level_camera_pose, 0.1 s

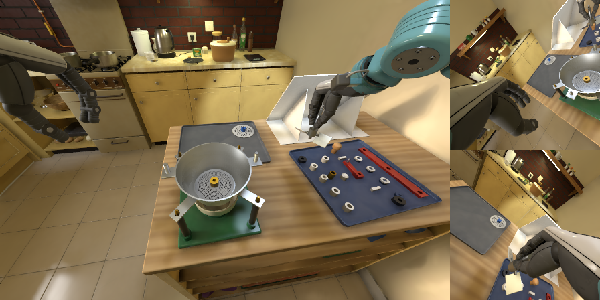R 241 227 359, 1 100 3, -3 -3 100, 2, tips 15 38 124, 23 53 125, 7 56 125. L -235 137 211, 1 100 0, -17 0 -99, 35, tips 15 -22 124, 24 -72 125, 6 -72 125. Base. Camera 1300, 0 67 74, 100 0 0
R560557340501600503497497600002t500500500i500500500m500500500 L441534303501600500483500401035t500500500i500500500m500500500 B500500500

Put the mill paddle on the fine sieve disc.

R550550335501600503481497598000t500509497i499497499m499495498
